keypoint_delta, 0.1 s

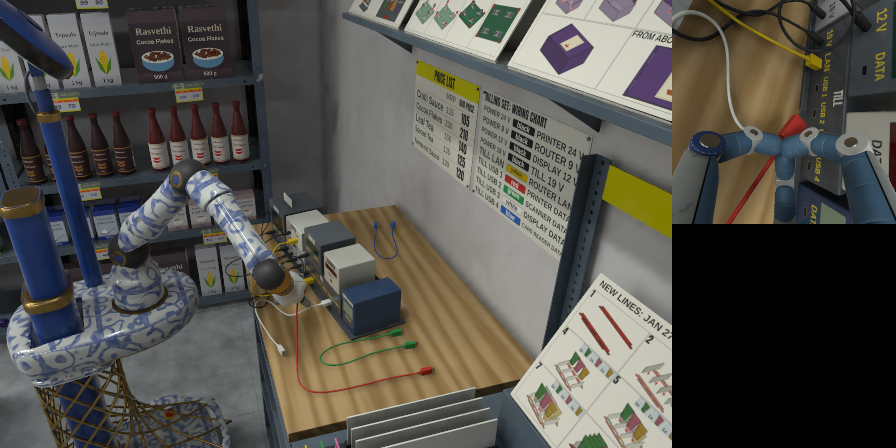R -114 862 1216, 22 72 66, 93 -35 8, 0, tips 0 -10 133, 5 2 131, -7 5 134. Base. Camera 1790, -1 46 89, 100 2 0

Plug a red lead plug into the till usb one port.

R485494522526499492518502487t500508494i491496494m512492490 B500500500
